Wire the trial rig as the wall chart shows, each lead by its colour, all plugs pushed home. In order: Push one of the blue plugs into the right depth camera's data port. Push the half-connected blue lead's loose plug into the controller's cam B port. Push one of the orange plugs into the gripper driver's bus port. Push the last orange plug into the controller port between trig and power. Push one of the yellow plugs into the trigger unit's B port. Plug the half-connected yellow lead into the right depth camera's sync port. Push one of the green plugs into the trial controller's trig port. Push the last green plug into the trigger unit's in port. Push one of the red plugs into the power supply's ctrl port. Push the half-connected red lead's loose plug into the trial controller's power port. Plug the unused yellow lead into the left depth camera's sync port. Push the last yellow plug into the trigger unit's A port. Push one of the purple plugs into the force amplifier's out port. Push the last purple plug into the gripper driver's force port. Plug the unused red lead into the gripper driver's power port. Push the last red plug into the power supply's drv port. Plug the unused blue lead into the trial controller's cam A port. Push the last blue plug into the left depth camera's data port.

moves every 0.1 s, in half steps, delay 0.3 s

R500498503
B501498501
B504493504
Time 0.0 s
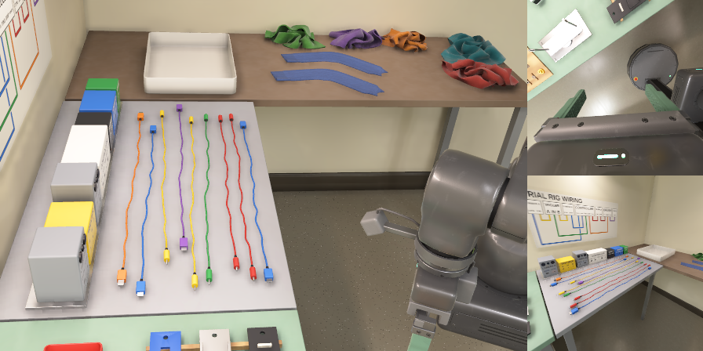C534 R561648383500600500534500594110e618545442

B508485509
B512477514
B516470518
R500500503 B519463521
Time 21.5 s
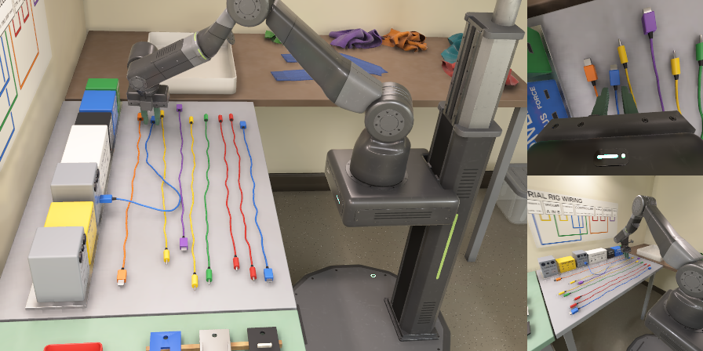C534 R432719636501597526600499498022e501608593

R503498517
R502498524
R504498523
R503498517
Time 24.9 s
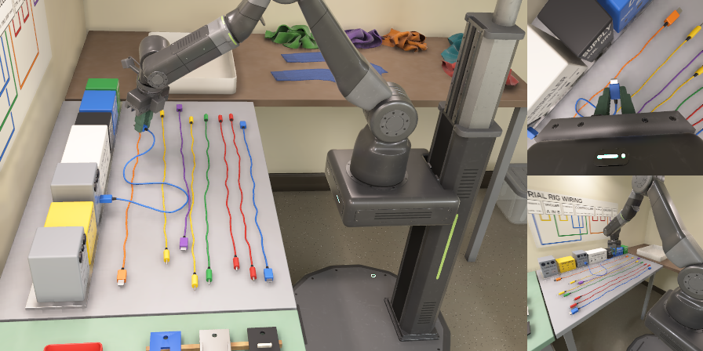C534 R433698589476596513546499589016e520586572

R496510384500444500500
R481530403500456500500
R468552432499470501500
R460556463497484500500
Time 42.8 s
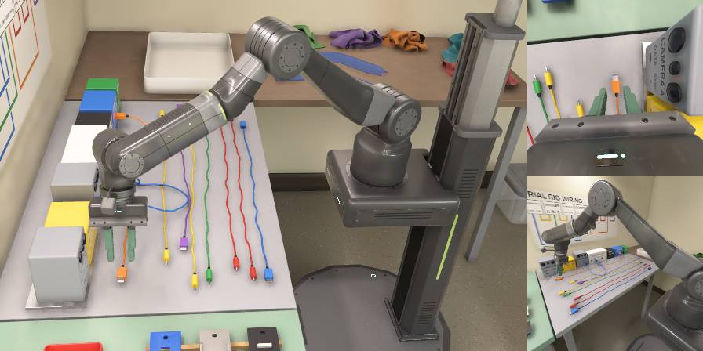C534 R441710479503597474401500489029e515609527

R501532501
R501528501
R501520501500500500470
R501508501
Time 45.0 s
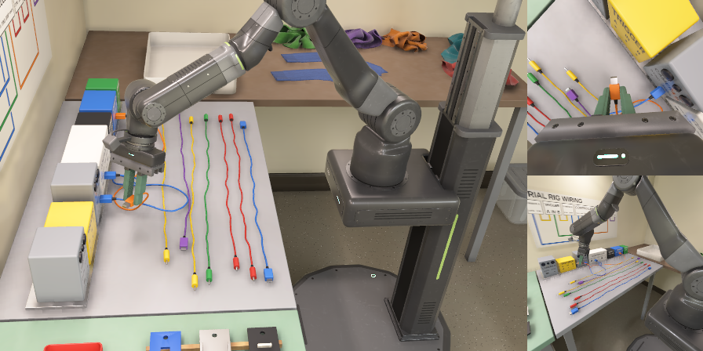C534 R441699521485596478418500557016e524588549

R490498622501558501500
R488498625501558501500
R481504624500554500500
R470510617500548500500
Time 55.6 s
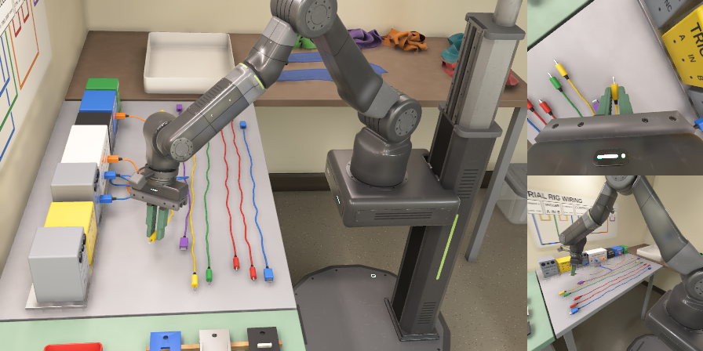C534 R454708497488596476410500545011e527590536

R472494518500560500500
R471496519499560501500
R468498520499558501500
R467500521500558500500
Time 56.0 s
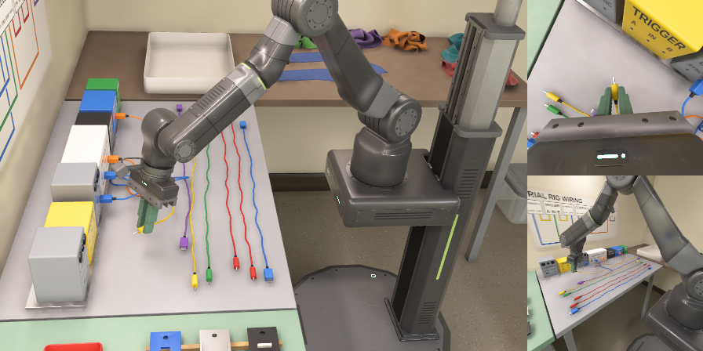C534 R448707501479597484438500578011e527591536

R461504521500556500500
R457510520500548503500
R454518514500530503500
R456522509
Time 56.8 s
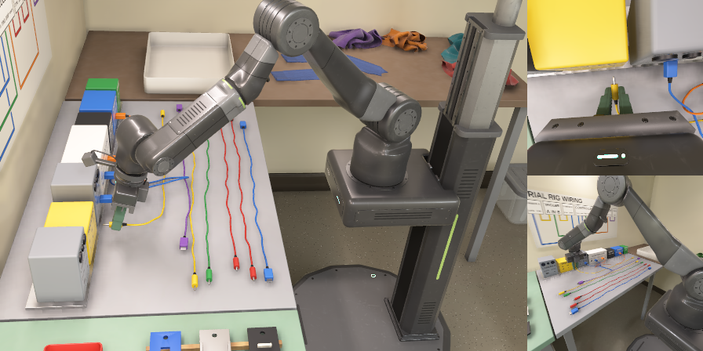C534 R431711507473596497489500599011e518601533

R500498500
R496498502
R492498500
R492498500499500499500
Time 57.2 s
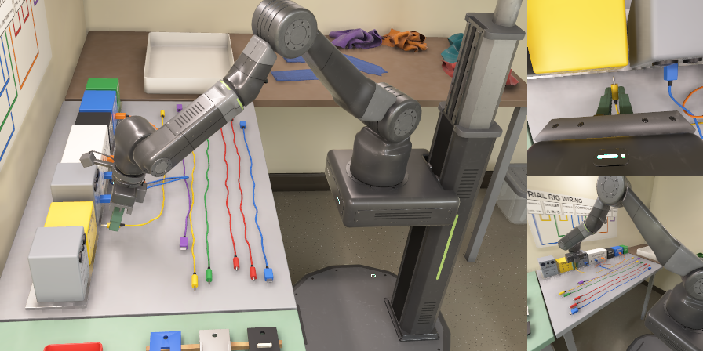C534 R431711507473596497489500599011e518601533

R492498500
R489498500
R489498500
R489498500
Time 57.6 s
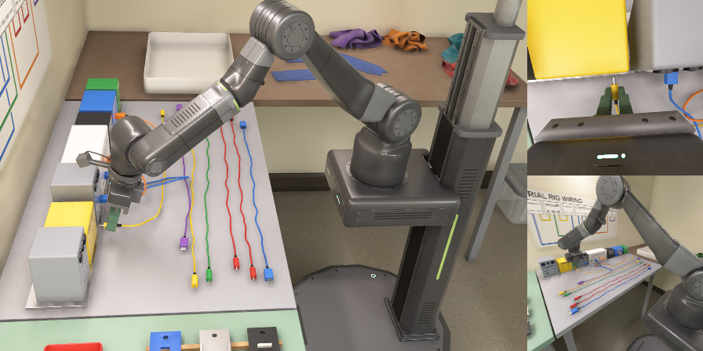C534 R429711506474596497489500599011e517602533

R490496502
R489496500
R486496501
R486498501
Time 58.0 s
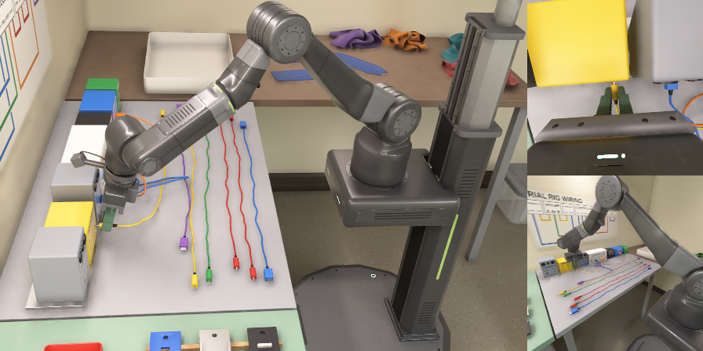C534 R427711506474597497489500599011e516604533

R484498499500500503500
R482498499
hold
R494498500
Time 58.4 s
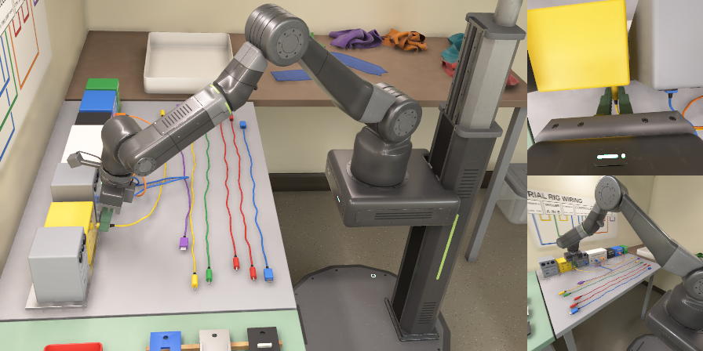C534 R426711506475597497489500599011e514605533

R499498501
hold
R500498503
hold
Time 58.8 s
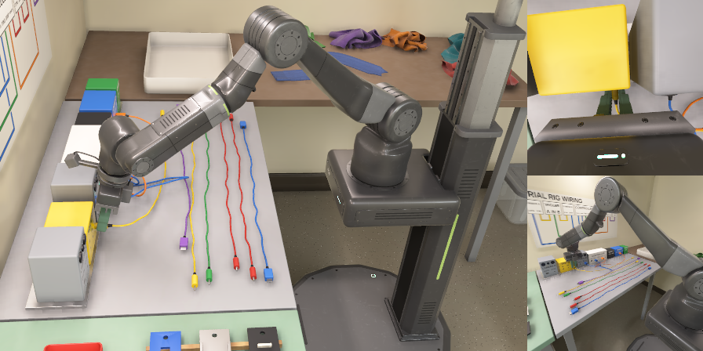C534 R425711506474597497489500599011e514606533

hold
R499496501500500500510
hold
hold
R500498503
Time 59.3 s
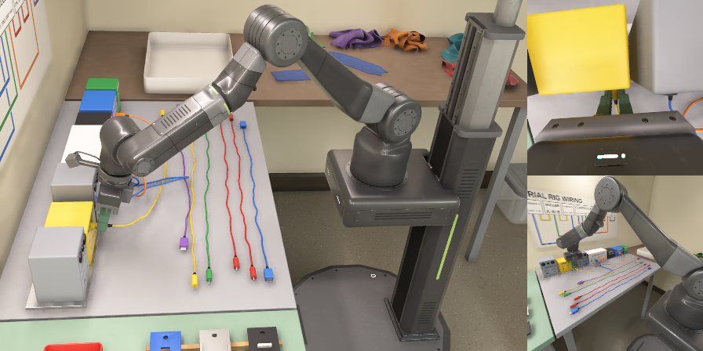C534 R425711506474597497489500599011e514605533

hold
hold
R501484501
R505468507499500501503
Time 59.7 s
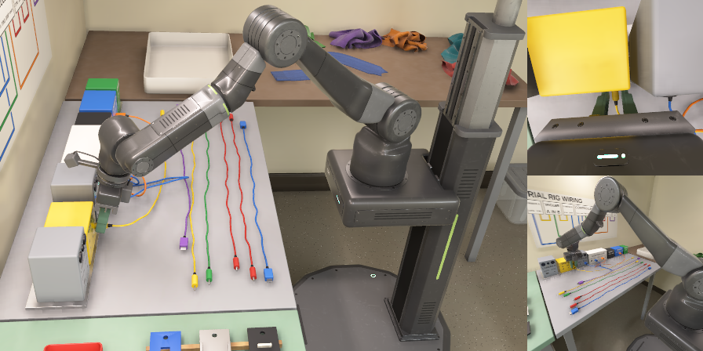C534 R425711506474597497489500599021e514605533

R515454533499504501500
R528452564500512500500
R529464595500520500500
R525480614500528500500
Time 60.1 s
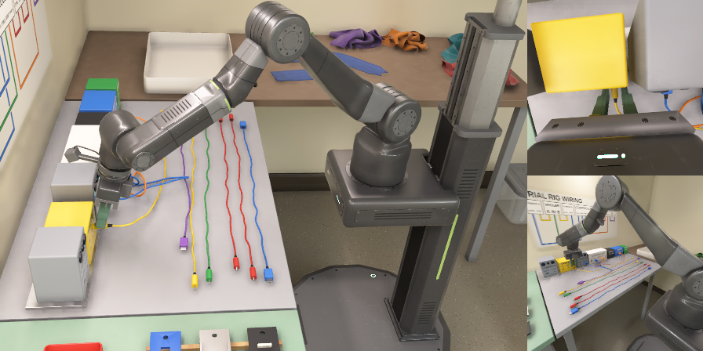C534 R426706508473596497490500599021e517601535

R520492622501534499500
R516494624501538499500
R513496624500540500500
R512496626500542500500
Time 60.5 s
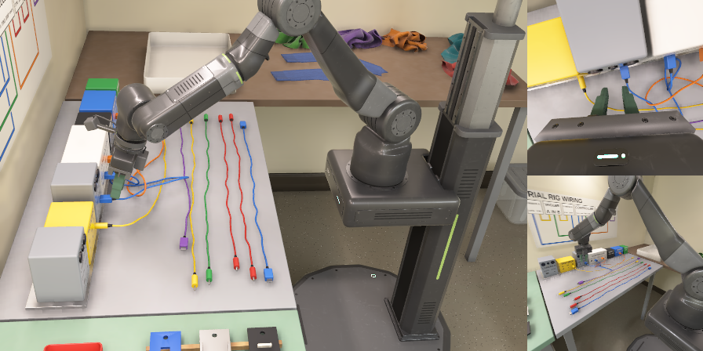C534 R431701531474596502509500600024e521591546

R510496624500544500500
R510498624501546499500
R509498623501546499500
R507498624501546501500
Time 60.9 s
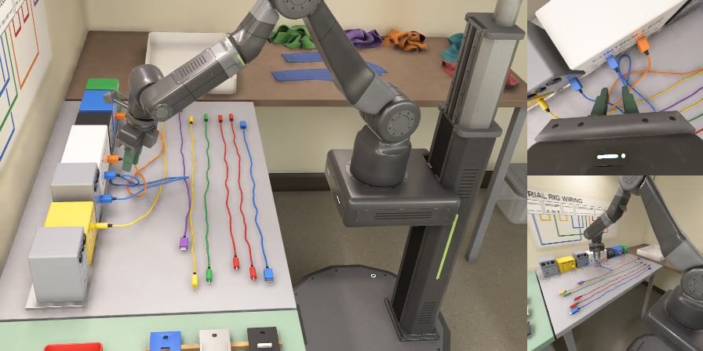C534 R433700558476597510539501592024e521587557

R507500624501548501500
R507500624500548500500
R507502621501546499500
R507504621501544499500
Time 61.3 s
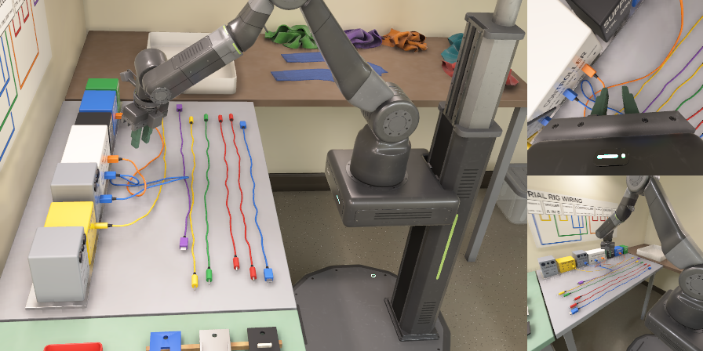C534 R435700584481597518569500573024e519587568

R507506621500544500500
R507506621501542501500
R506508620501538501500
R507512619500536500500
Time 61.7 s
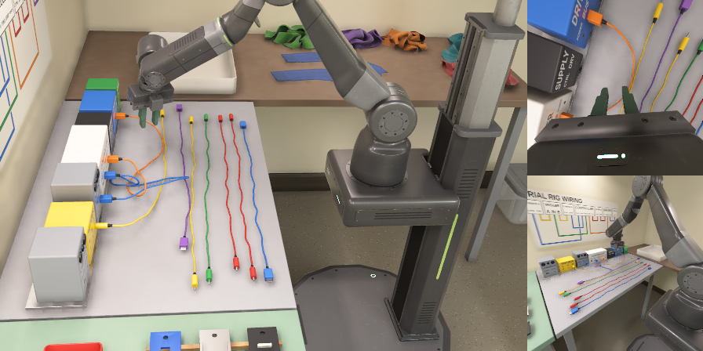C534 R436701611488597522589500546024e515590580

R506516617501532499500
R507520610501528499500
R506526593501518501500
R506526573501508501500
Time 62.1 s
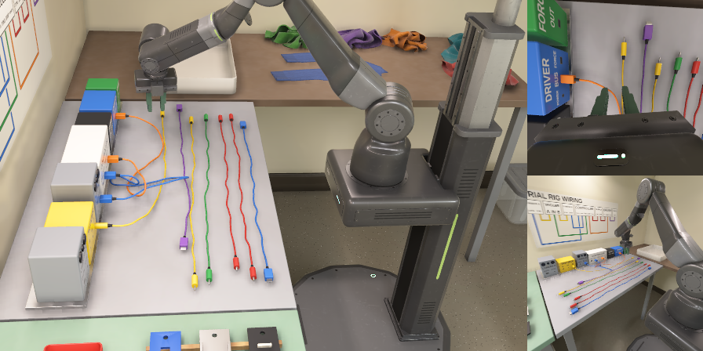C534 R437704637495597525598500520024e511596593

R504516539
hold
R501498499501500501500
hold
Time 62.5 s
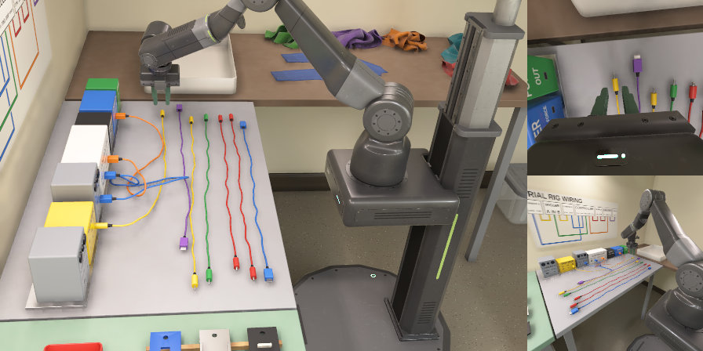C534 R438709653497597525599500512024e508602602

R501502499
R501514499500496500500
R501526499500490500500
R503534500
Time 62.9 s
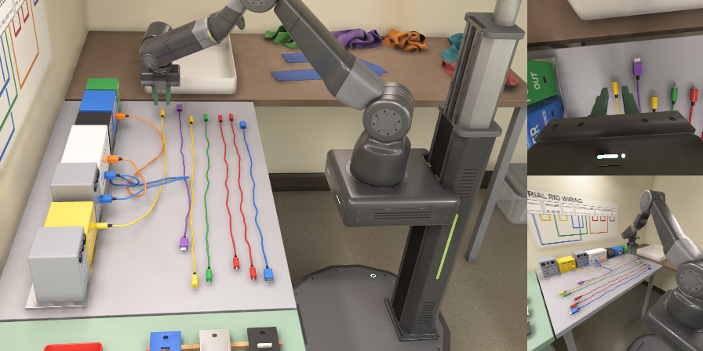C534 R438710653497597526599500512024e508602602

R503534500
R501528499
R501518499500500500475
R503508497
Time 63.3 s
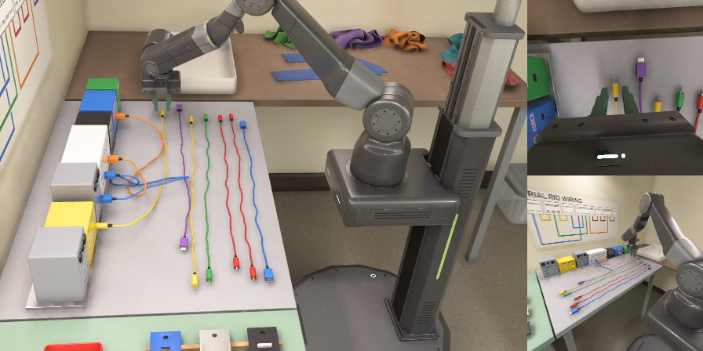C534 R438717653496597525599500516024e505605603

hold
hold
hold
hold
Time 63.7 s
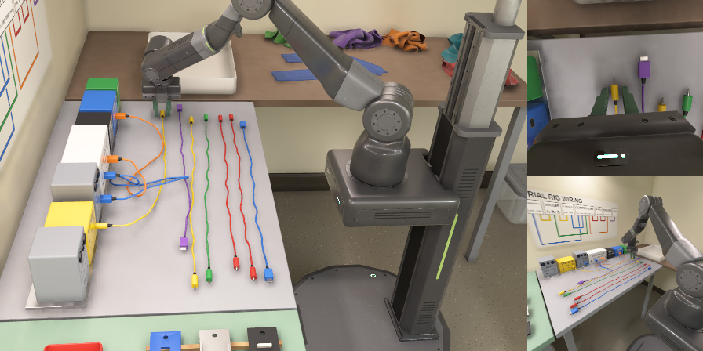C534 R438719653496597525599500516024e504607603

hold
hold
hold
hold
hold
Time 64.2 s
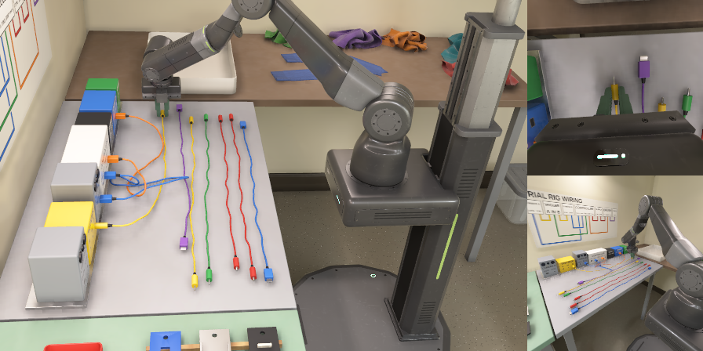C534 R438719653496597525599500516011e504607603

hold
R503498497
hold
R501498496
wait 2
R504468487501496501500
R503438470501492501500
R500424435500482500500
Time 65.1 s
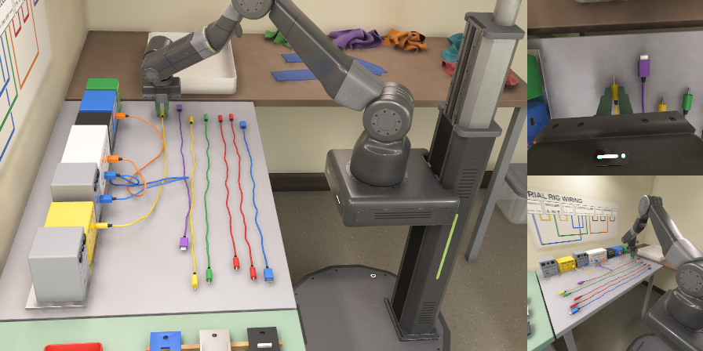C534 R438719652496597525599500516011e504607603

R498436405499472499500
R497450385500466500500
R497464380500462500500
R500474377500458500500
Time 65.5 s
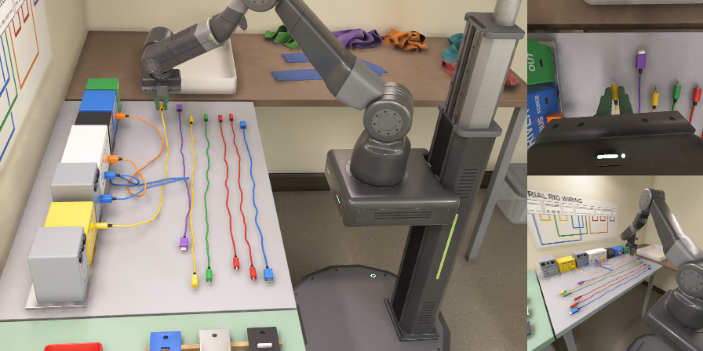C534 R437708643493597525597500525011e511596595

R501480375500456500500
R502486374500454500500
R504488372499452499500
R505492371497452500500
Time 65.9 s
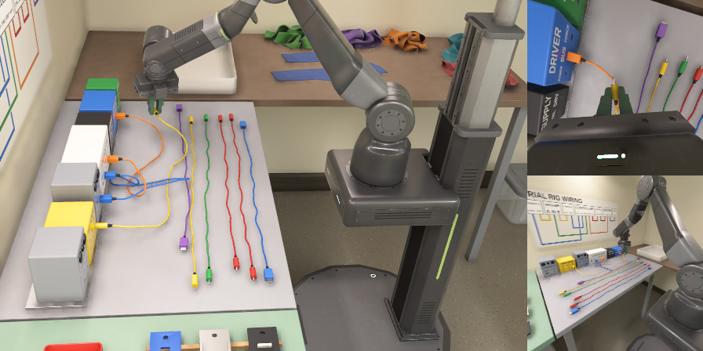C534 R437701617486596523585500552011e517588582

R507492372499452501500
R508494374500450500500
R507496372500450500500
R507498372499454499500
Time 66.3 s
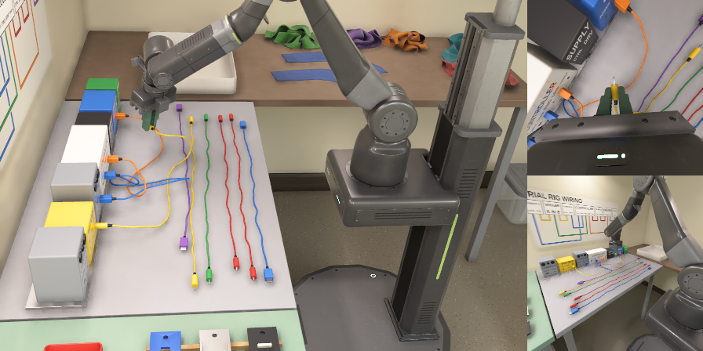C534 R437699589479596516562500579011e522584570

R507498372497454500500
R507498372499456501500
R505500374499458501500
R500506374499462499500
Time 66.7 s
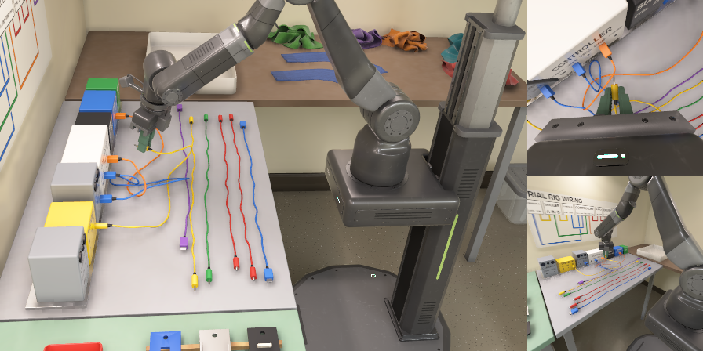C534 R438698562475596509530499595011e525583559

R493514379499466499500
R481532400499474501500
R472550427499482501500
R466552457
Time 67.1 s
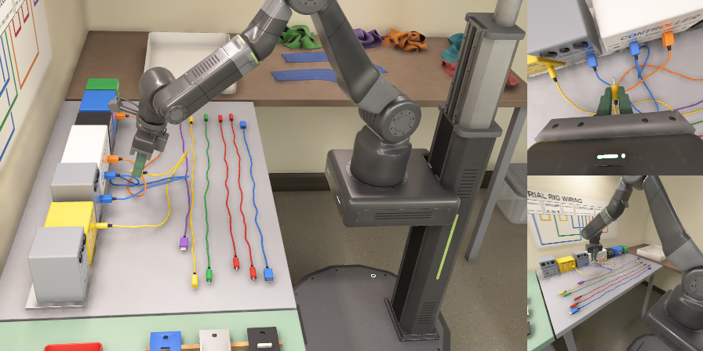C534 R439699535474596500500500600011e525587548

R465542481
R479522497
hold
hold
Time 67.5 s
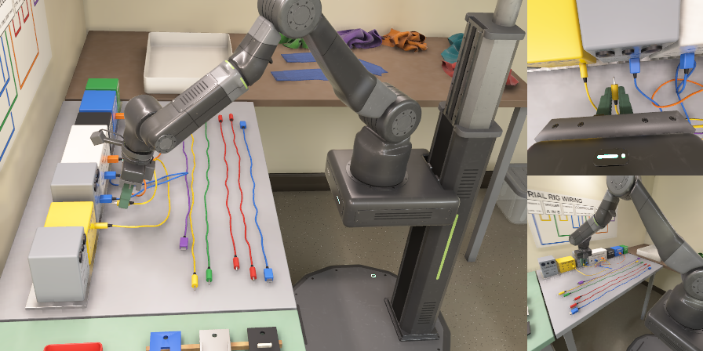C534 R432709520474596497489500599011e518597541

hold
hold
hold
R502500504
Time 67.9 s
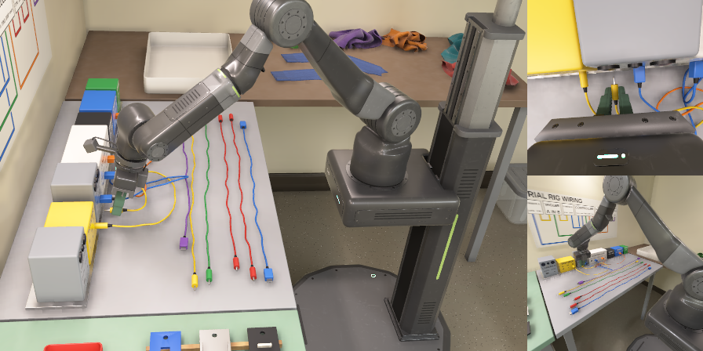C534 R430711520473596497489500599011e517598540

R500500506
hold
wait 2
R499498501
R494496500
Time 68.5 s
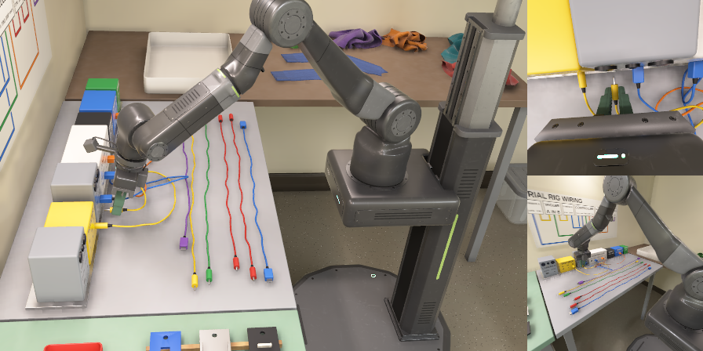C534 R430711521473596497489500599011e517598541

R492498500
R492498500
R489498500
R489496500
R492498500
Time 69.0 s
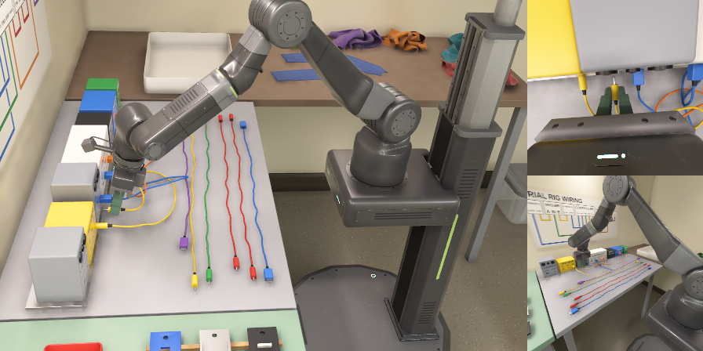C534 R429711521473596497489500599011e516599540

R492498500
R490498499
R487498499
R486498501
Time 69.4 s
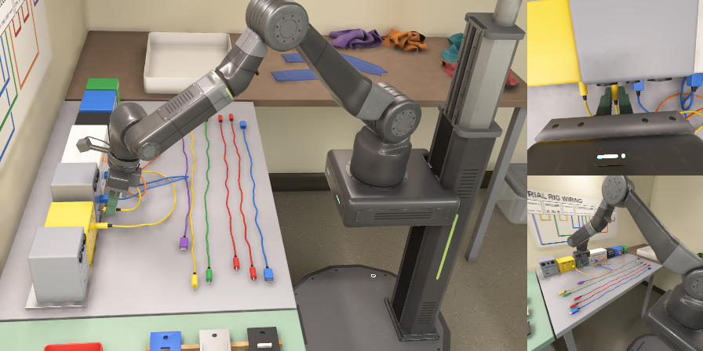C534 R426711520473596497489500599011e514600540

R487498499
R484498499
R482498499
R489498500
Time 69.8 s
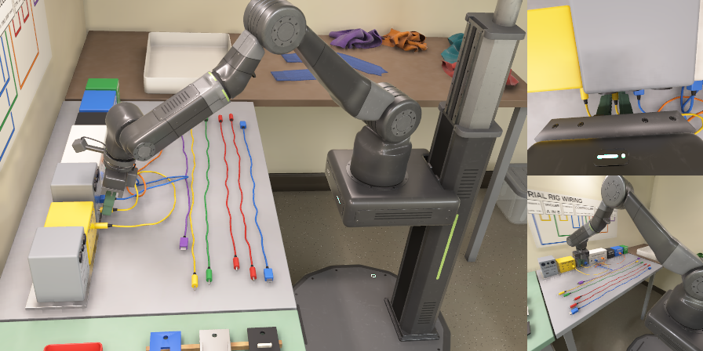C534 R424711520474597497489500599011e513602540

R499498501
R501498501
hold
R501498501
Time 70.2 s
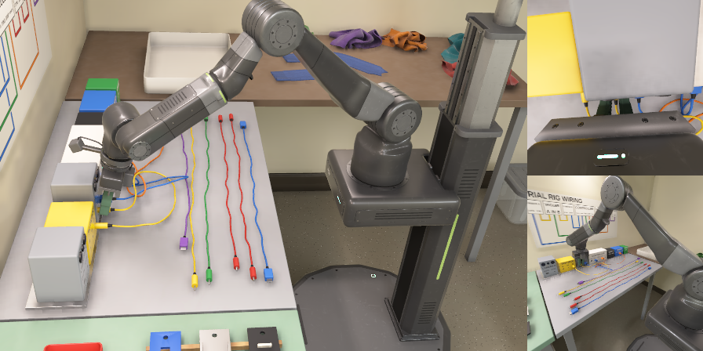C534 R423711520474597497489500599011e513603540

hold
hold
R501498501500500500510
hold
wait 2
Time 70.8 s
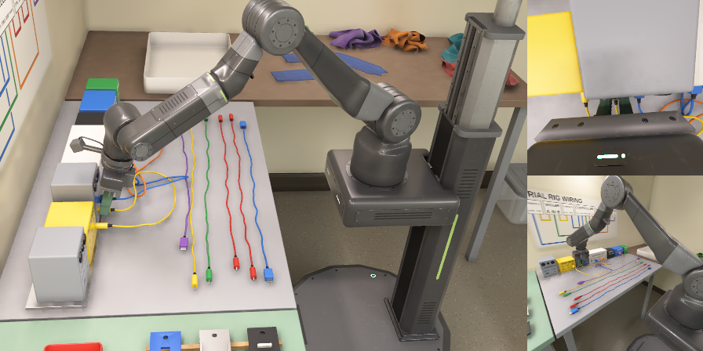C534 R423711520473596497489500599011e513602540

hold
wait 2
R501484501
R506468505500500500503
R524454530500506500500
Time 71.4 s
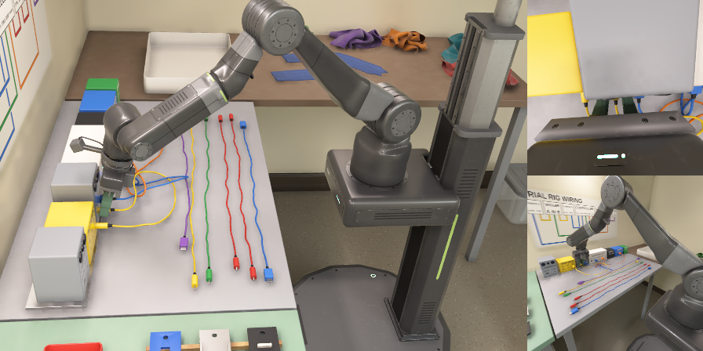C534 R423711520473596497489500599021e513602540

R543454559500512500500
R553464590500522500500
R552480608500532500500
R550492617500538500500
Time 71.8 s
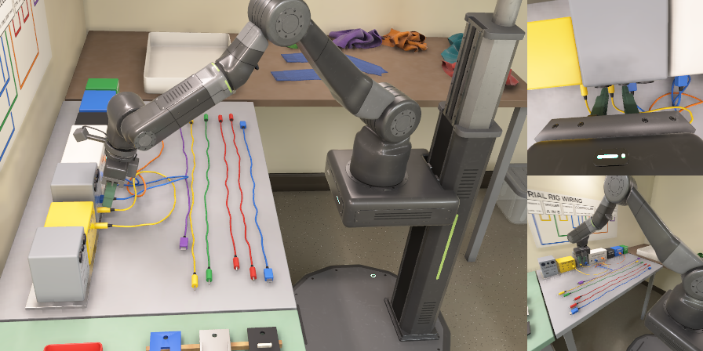C534 R428703526473596498493500600024e518594544

R548494618500542500500
R546496621501546499500
R544496623501548499500
R543498622500548500500
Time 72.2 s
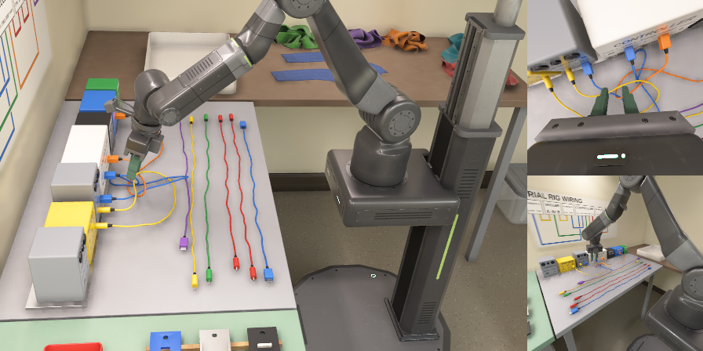C534 R438700550473596505520501598024e525585555

R541498620500550500500
R540500622501552499500
R540500622501552499500
R543502622501552499500
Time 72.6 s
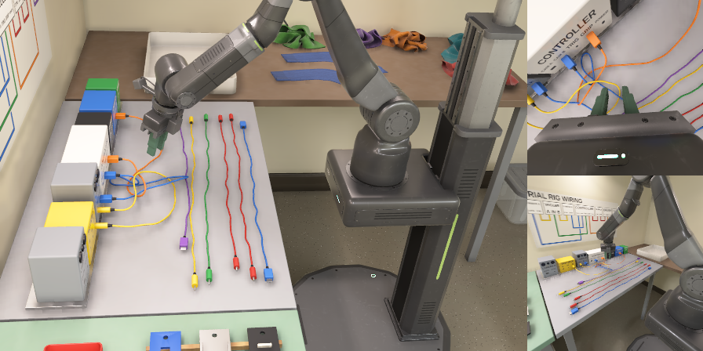C534 R447700576477596513553501585024e528580566

R541502620500550500500
R538504620500548500500
R538504620501546499500
R540508619503544500500
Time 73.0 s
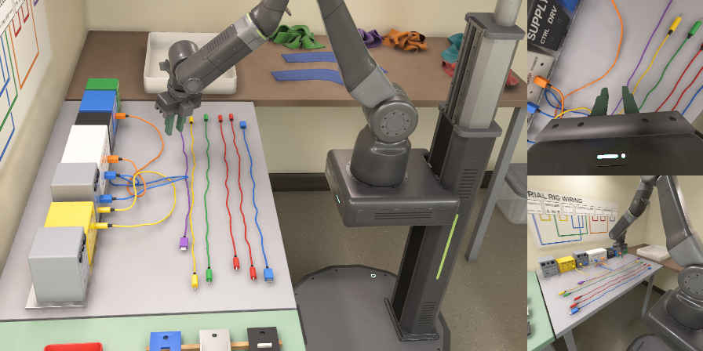C534 R456701602485597521581500558024e528579576

R540512619501542501500
R540518616500538500500
R537522610501532499500
R532526592501520499500
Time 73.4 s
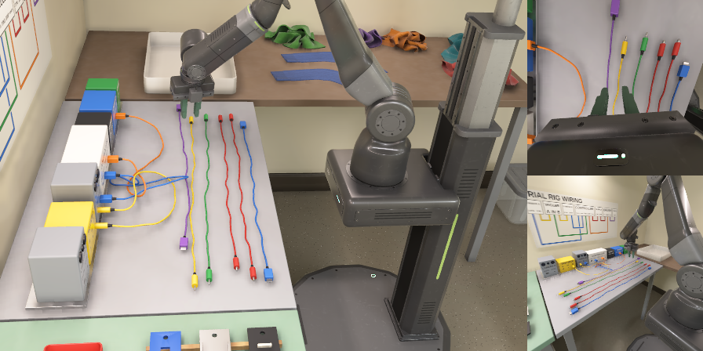C534 R464703628492597524596500529024e528580588

R525528570501510501500
R514518541501504501500
hold
hold
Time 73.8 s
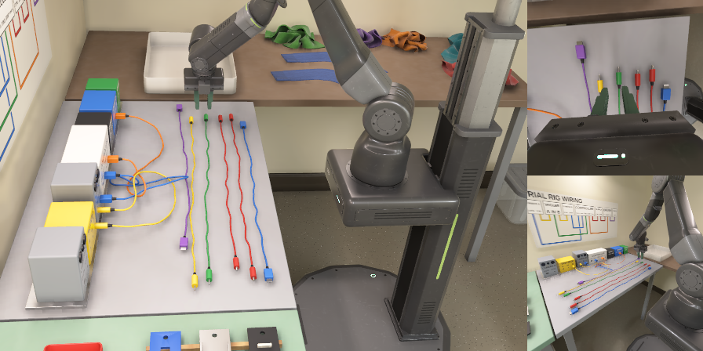C534 R470708648497597525599500512024e525584600

hold
hold
hold
R501498496
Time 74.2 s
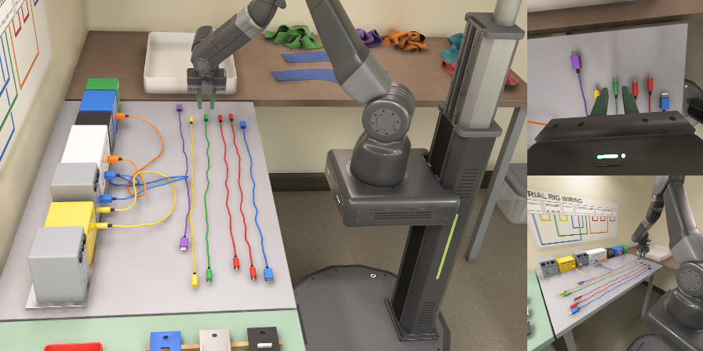C534 R471709650497597526599500512024e525585601

hold
R501498496
hold
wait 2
R504514498500504500500
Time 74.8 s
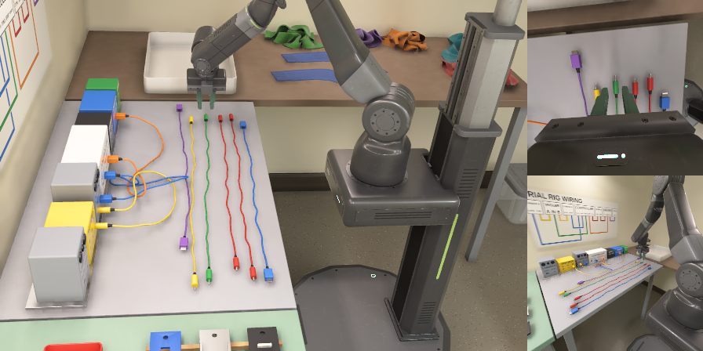C534 R471709650497597526599500512024e524585601

R504528498500506500500
R503536500
R503534500
R504528498
R503520497500500500475
